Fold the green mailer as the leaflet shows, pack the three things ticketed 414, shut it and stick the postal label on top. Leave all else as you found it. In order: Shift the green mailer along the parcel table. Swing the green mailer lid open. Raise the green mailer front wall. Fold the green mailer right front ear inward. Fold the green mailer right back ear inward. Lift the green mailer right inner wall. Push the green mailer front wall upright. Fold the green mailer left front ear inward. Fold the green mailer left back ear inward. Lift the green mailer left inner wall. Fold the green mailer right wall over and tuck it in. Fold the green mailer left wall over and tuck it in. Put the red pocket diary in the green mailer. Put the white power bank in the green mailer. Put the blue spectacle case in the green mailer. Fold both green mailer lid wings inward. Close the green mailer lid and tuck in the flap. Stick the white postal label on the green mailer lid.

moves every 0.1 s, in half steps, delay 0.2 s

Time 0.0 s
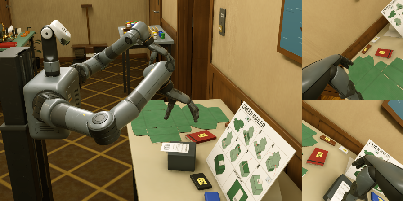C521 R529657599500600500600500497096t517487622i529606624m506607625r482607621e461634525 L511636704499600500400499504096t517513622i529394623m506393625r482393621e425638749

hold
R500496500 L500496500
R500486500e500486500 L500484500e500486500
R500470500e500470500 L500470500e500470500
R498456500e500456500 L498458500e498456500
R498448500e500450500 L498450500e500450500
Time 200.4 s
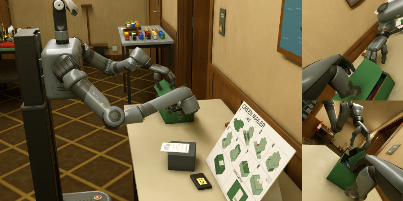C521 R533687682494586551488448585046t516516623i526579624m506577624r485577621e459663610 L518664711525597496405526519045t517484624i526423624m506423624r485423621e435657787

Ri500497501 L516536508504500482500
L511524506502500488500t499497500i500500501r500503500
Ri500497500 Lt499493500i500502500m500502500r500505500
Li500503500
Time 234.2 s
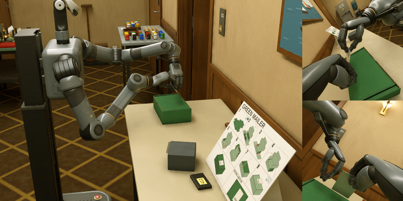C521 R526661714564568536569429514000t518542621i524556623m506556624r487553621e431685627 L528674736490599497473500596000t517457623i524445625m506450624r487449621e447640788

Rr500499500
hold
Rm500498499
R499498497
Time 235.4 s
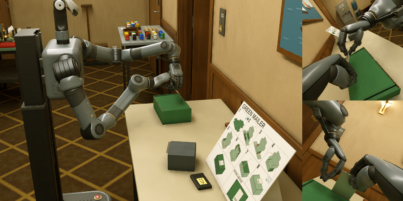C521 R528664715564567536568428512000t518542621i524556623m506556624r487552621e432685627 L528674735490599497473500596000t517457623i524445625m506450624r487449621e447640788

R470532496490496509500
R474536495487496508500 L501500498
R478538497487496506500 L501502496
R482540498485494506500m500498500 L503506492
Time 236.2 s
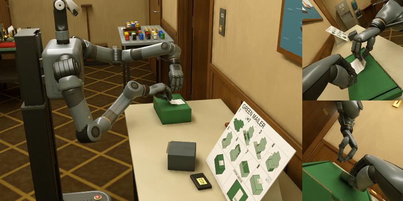C521 R519679713555578529574438525000t517542622i524556623m506555624r487552621e428685621 L529675734490599497473500596000t517457623i524445625m506450624r487449621e448641787

R504496501t500498500i500502500m500503500r500503500 L508516458
R504496501t500497500i500503500m500503500r500503500 L508516458
R504496501t500496500m500503500r500503500 L506518462
Ri500501500 L505522474
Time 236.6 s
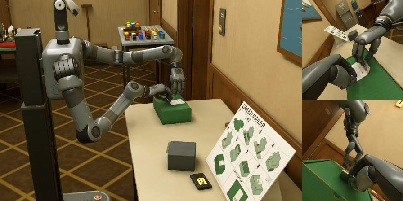C521 R519680713555578528574438527000t517540622i524557623m506557624r487554621e428685621 L530678726490599497474500596000t517457623i524445625m506450624r487449621e450642783

Rt500498500 L503524486
L500526494
L499526497
L500518500
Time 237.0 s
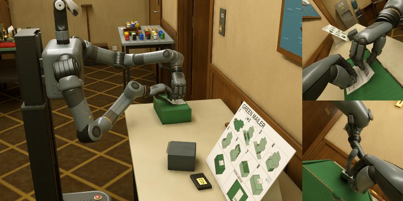C521 R520680713555578528574438526006t517537622i525559623m506560624r487557621e429685621 L531683720490599497474500596000t517457623i524445625m506450624r487449621e452644779

Lt500495499i500502499
Rt501502499 Lt501491497i500504498m500501500
L499516502t501490497i500505498
hold
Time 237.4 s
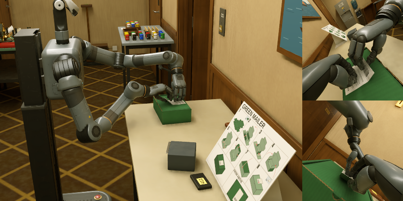C521 R520680713555578528574438526008t517535622i525559623m506560624r487557621e429685621 L532684719491600497473501596000t517457623i524446624m506451623r487449621e451645779

Rt500502500
R498498499
R491498497t501503500
R482498496t501503499e493500489
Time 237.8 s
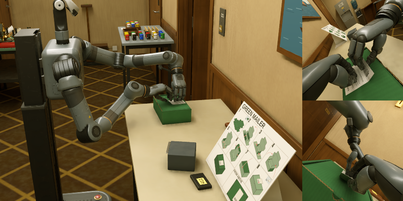C521 R520680713555578528574438526007t517536622i525559623m506560624r487557621e429685621 L531684719491600497473501596000t517456623i524446624m506451623r487449621e451645779

R479498495
R477498494
R476498496t500501499
R478500497t499496501i500501500m500501500r500505500
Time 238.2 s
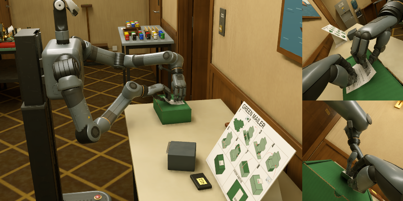C521 R517679713555578528574438526005t518538622i525559623m506560624r487557621e427685620 L532684719491600497473501596000t517456623i524446624m506451623r487449621e451645779

Rt499494502i500502501m500502501
R498502499t499494502i500503501r500505500
Rt499496501
Rm500501500
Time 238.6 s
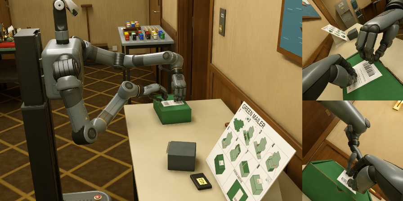C521 R512679712555578528574438526008t517536622i525560624m506561624r486561621e424686619 L532684719491600497473501596000t517456623i524446624m506451623r487449620e451645779

Rt500498500
hold
R504502501
R506504502
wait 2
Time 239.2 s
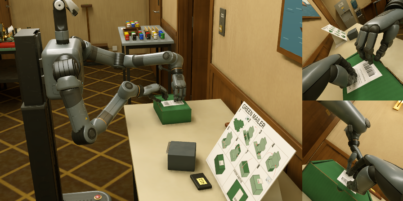C521 R512679712555578528574438526015t517531623i525562624m506563625r486563621e424686619 L532684719491600497473501596000t517456623i524446624m506451623r487449620e451645779

R502500501
hold
R502500494499496504500t500494500i501506500m500506500r499506500
R501498485496492505500t500489500i501512500m500511500r499511500
R499494478494490506500t500484500i502516500m500514500r499514500
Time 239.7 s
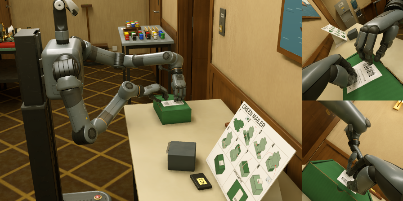C521 R512679712555579529574438527015t517531623i525562624m506563625r486563621e424686619 L532684719491600497473501596000t517456623i524446624m506451623r487449620e451645779

R498494476491488508500t500483500i502517500m500516500r499516500
R498494476491486508500m500512500
R499494477493486508500
R499494477493488508500
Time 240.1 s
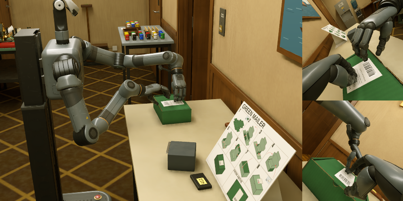C521 R511678707549582529574444536052t517513624i527582625m506581625r484581621e427683613 L532684719491600497473501596000t517456623i524446624m506451623r487449620e451645779

R499494477493488508500
R497496478493488508500
R499496478493488508500
R499496477493488508500
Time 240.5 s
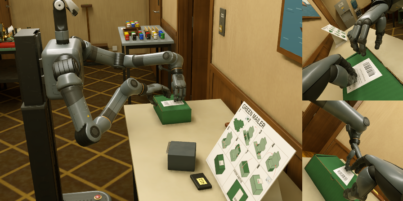C521 R511677702541586529573450546059t517509623i527585624m506585625r484584621e431679604 L532684719491600497473501596000t517456623i524446624m506451623r487449620e451645779

R500496475493488508500
R501502473494486506500
R503508472494482504500
R509520467497476503500
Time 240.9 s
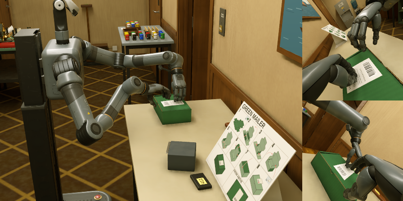C521 R510676697534590528571456555059t517509623i527585624m506585625r484585621e434673596 L532684719491600497473501596000t517456623i524446624m506451623r487449620e451645779

R513532462499470502500
R515542461500470500500
R516544465503474499500
R512540477503482499500
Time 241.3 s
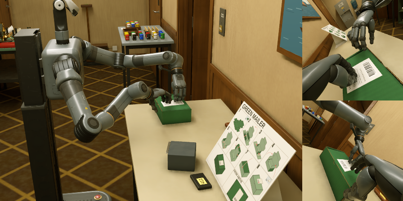C521 R511681689527591531560459569059t517509623i527585624m506585625r484585621e435663585 L532684719491600497473501596000t517456623i524446624m506451623r487449620e451645779

R506538487
R503528499 L499514491
R500520500 L503512472
L495510458
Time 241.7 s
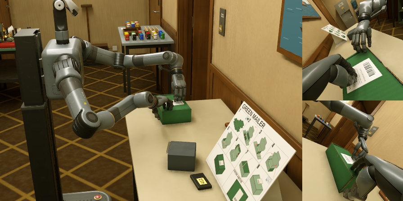C521 R513688685525590536551456574060t517509623i527585624m506585624r484585621e436655578 L532684719491600497473501596000t517456623i524446624m506451623r487449620e451645779

R501516503498500506500 L476510465
Rr500500501 L455512476
L444512485
L446512499
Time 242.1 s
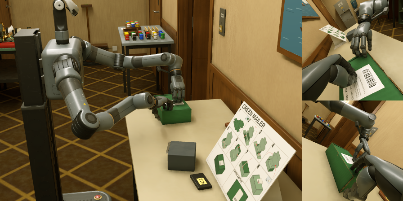C521 R513688685526589536551455574060t517509623i527585624m506586624r484585621e435656579 L528684712491600497473500596000t517456623i524446624m506451623r487449620e452646777

Rm500498501 L456512517
Rm500498502r500499500 L471512535e471500535
L487512551m500501500
Rm500497502r500498500 L510510552
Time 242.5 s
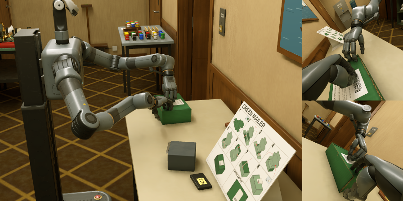C521 R512688685526589536551455574061t517509623i527585624m506586624r484586621e435656579 L518685712492600497474501596000t517456623i524446624m506451623r487449621e445650783

Rr500499500 L538508536
L557508524
L564508517
R502500501 L549490518t500495498i500504499m500500501
